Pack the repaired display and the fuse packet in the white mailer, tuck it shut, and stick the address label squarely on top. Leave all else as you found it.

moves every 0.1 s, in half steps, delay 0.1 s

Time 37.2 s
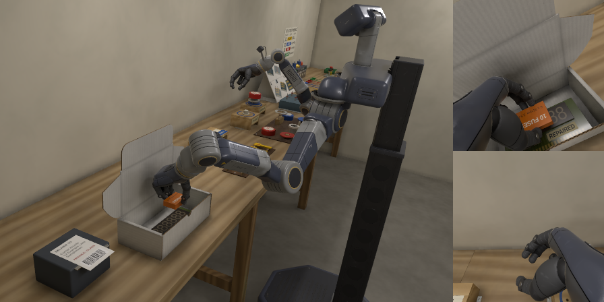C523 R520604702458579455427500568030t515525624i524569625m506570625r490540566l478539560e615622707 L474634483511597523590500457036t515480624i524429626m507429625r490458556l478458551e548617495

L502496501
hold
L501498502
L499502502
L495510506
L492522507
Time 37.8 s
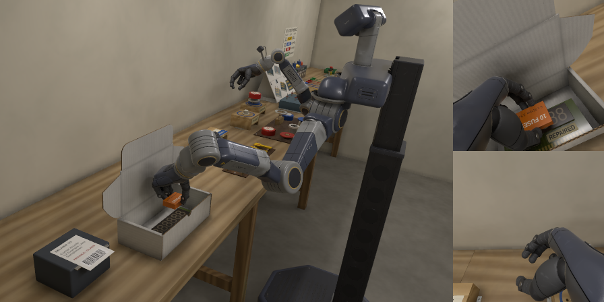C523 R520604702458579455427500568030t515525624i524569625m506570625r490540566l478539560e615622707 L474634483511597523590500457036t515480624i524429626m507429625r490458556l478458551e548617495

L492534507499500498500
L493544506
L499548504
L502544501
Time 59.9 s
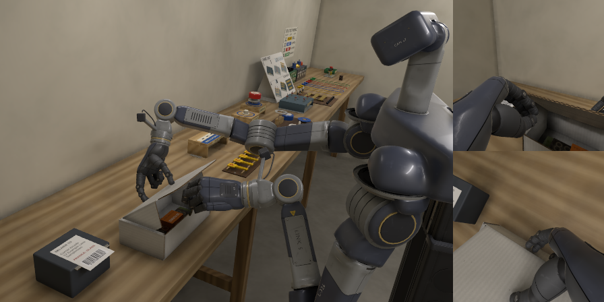C523 R461634493546554429428569506079t515500624i524594625m507595625r490541566l479540559e535603531 L487617456438564545578548540000t515457624i524447625m506449625r490459560l479460554e554657392

L519470524472522504500i499501500
L520470525472522504500
L520470525470522505500
Rt497504500 L518472526470522505500
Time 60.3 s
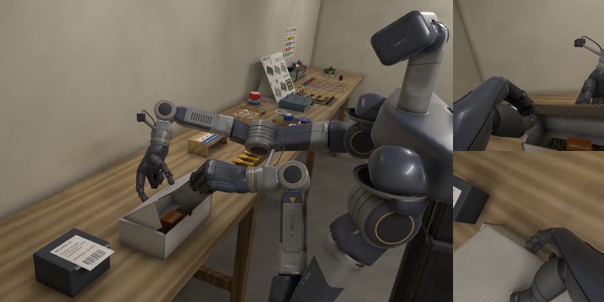C523 R461634493546554429428569506079t515500624i524594625m507595625r490541566l479540559e535603531 L491611461443572540581557514000t515457624i523447625m507449625r490459560l479460554e540651394

L517472528470522505500
L515472529471522506500e439452520
L513474530473522506500e445452518
L510480528472520504500
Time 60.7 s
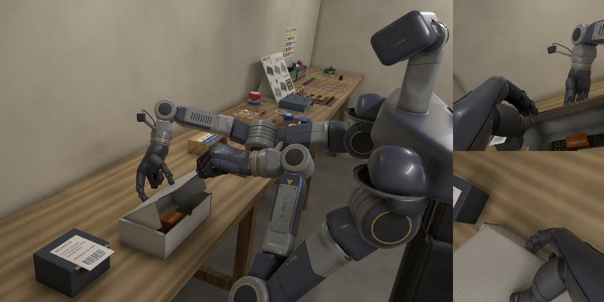C523 R461634493545554429428569506079t515500624i524594625m507594625r490541566l479540559e535603531 L494605467446578532579560487000t515457624i523447625m507449625r490459560l479460554e526642399

L508484527474520505500
Rt497503501 L504490522480514504500
L500494513488508501500
L500498506
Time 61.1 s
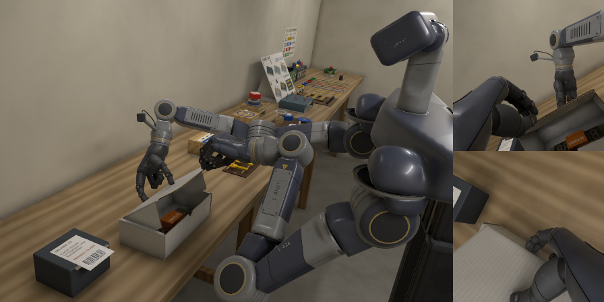C523 R461634493545554429428569506079t515500625i524594625m507594625r490541566l479540559e535603531 L495602472447581524574558467000t515457624i523447625m507449625r490459560l479460554e518634403

hold
L504498499501502502500
hold
Rt498502499 L502500499500500500500
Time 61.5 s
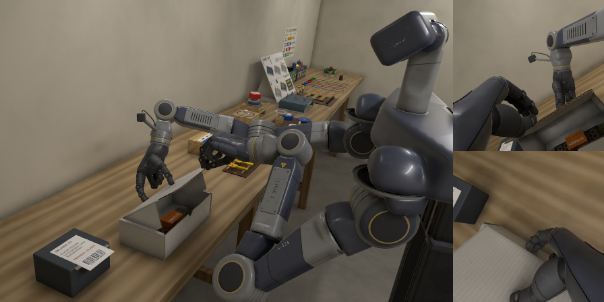C523 R461634493545554429428569506079t515500625i524594625m507594625r490541566l479540559e535603531 L495602472447581524573559465000t515457624i523447625m507449625r490459560l479460554e518633404

L502500499
hold
Rt498502500 L502502499
R504500499500500500500 L501508502
Rt498502500 L497516505
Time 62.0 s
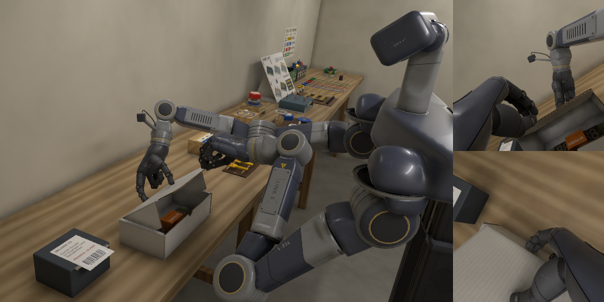C523 R461634493545554429428569506079t515500624i524594625m507594625r490541566l479540559e535603531 L495603473447581524573558465000t515457624i523447625m507449625r490459560l479460554e518633404

Rt498501500 L493522506502498501500
L493524504503498503500
L495524504504500507500
L498526501506500513500
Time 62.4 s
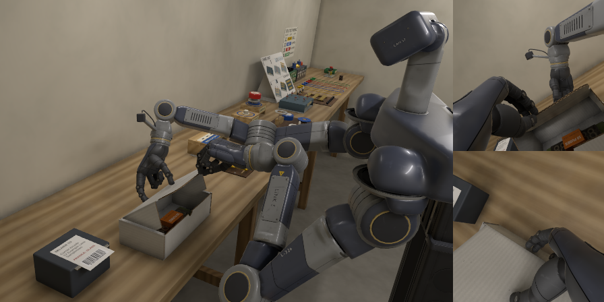C523 R461634493546553429428569506079t515500624i524594625m507595625r490541566l479540559e535603531 L493608474445580525573560467000t515457624i523447625m507449625r490459560l479460554e521637401

L501530498507500517500
L500534500508500519500t500496499e555540453
Rt500499500m499497500 L498538501509500518500
Rt501499500m499495501 L494540502509498518500
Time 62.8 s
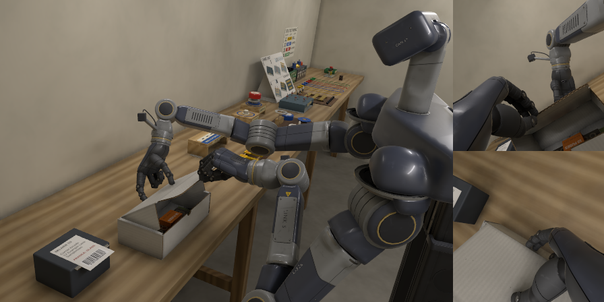C523 R461634493545554429427568506081t513501624i524595625m507598625r490541566l479540559e535603531 L494612474435570530564571471000t515459624i523449624m506452624r490459560l479460554e531645393

Rt502499500i499499500m499494501 L492540502508498521500
Rm499492501 L492542502508500521500m500498501
Rt501499500i499496501m498491501 L490542503508500519500t501495498e568518461
Ri499495501m498489501 L488542503508498519500e542506465
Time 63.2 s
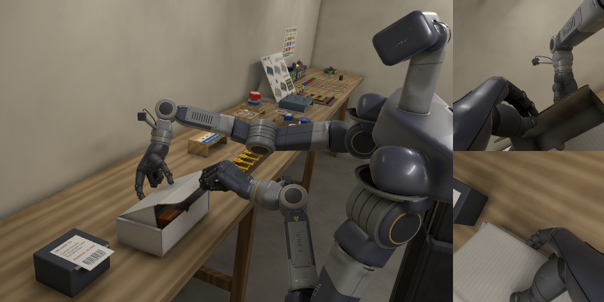C523 R461634493544555429426567507084t515500624i524598624m507600624r490541566l479540559e535603531 L495618474425557535552582477000t515459624i522450624m506453623r490459560l479460554e548654384

Ri499493501m498488501 L487544504507498517500i501498501e519498465
Ri499492501m498486501 L483544505504498515500e504494472
Ri499492501m499486501 L483538505504500515500m500497502e498492480
Rm499487501 L485532506505502511500t500492497i500502499r500500501l500500501
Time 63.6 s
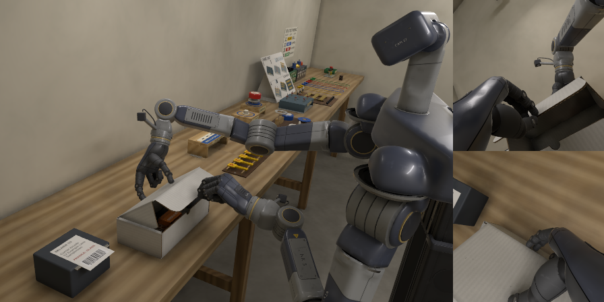C523 R461634493544555429427568506085t517496624i524594625m506598625r490541566l479540559e535603531 L493625474419545537541589482000t516460624i523448625m506455621r490459560l479460554e554654377

Rt498505501i499496501m499487501 L483528507502500508500
R508502493500498500500t497506501m499487500 L481524508t500492498m500496503
R508502493501498502500t497508501 L479520508499500498500m501498502
R509502495502500506500t496509501 L479516508498500494500t500492498
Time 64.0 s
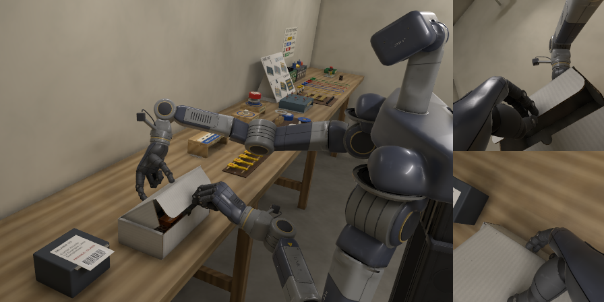C523 R461634493545554429427568506084t517494624i523592626m505595626r490541566l479540559e535602531 L490631476417540538537591483000t516459624i524449624m505454623r490459561l478460555e553653376

R511502495504500507500t496509501i500500501 L481512506496500493500t500491497
R509502495504500507500t496509501i501503500m501491500 L483508505495500491500t500490496i499503499m500502499
R509502495504500507500t496509501i501503499 L483506505495498489500t500489496r500500499
R507504496502500506500t496509501m501492499 L486504502495498491500t500493498i499500501m499501500
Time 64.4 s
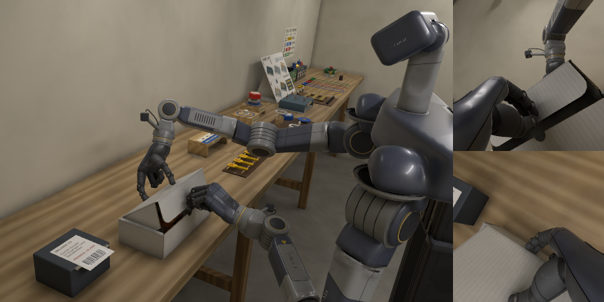C523 R461634493542558430424564508080t516497624i523592626m506592626r490541566l479540559e536605533 L486633478420547537543588481000t516458624i523450624m506452624r490459561l478460555e554654378

R505504496501498504500 L492502500t500491497i499501500m499501499
R505502494t495509501i500501500m500493499 L495500497499500498500t500490497
Rm500494499e504498505 L495500497t501488496i500502499m500502499l500500499
Rt495508500m500495500 Lt501487496m500503499
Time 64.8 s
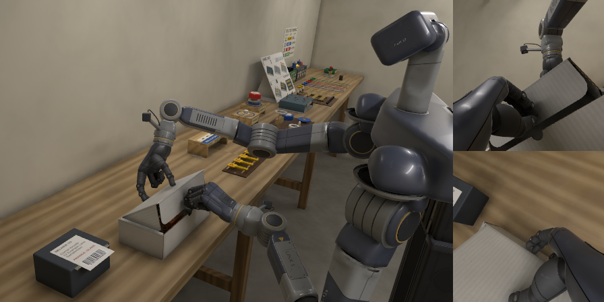C523 R462635493541560431423563508078t516499625i524594625m506591625r490541566l479540559e537606534 L485634478422550537546586479000t515458624i523450624m505452623r490459560l478460555e554655380

Rm500496500 Lt501487495i499503499
R505502496501500502500t495506500i500502500m500498500 Lt501490496i499501499m500502499r500499498l501499498
R505502496501500504500t495505500m500499500 Lt500497499i500498501m500499501r500499497
R506504498502500508500t496504500m500500501 L499500496i501498501r499499499l500499499
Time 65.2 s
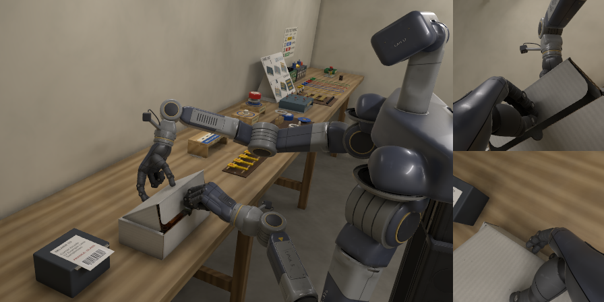C523 R462634493541560431422563508078t515500624i524595625m506592625r490541566l479540559e537606534 L485634478422550537546586479000t515458624i523450624m506452624r490458559l479460554e554655380

R508504498506500513500t496503500m500501500 L499502496l500500501
R508506498509500518500m500501500 L499504496m500499500r500500502
R508508500510500520500t495502501m500502500 L499506498t499496498
R508508500511500522500m500503500 L499504498r500501501
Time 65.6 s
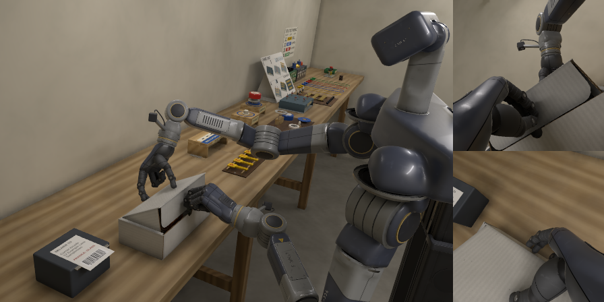C523 R462635493535567434417554511079t516500624i524596625m506593625r490541566l479540559e540609537 L485635478422550537546586479000t515459625i523450624m506451624r490458559l478459554e554655380

R510508499512502526500t494501500m500503500 L499502496i501497501
R512510499513500530500 L501500496l500500501
R512512497515500531500 L506494492
R511516495516500533500t492501499 L513488488
